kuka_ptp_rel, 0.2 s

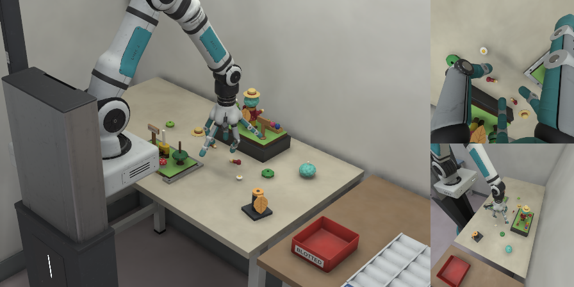R joints 7 26 120 1 34 -83, 505 -52 112, 0 1 -100, 25 97 0, 69, tips 0 -42 147, 112 -37 130, 25 34 147, -25 34 146, -113 -37 129. Torso joints 710. Base. Camera -848 -1222 1176, 64 57 -51, 67 -74 2

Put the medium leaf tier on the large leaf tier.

PTP_REL {A1 3.53, A2 3.14, A3 -4.88, A4 -0.01, A5 1.64, A6 -17.19}
GRIP(68.6)
SET_index({index_x 0.9, index_y -0.4, index_z -1.0})
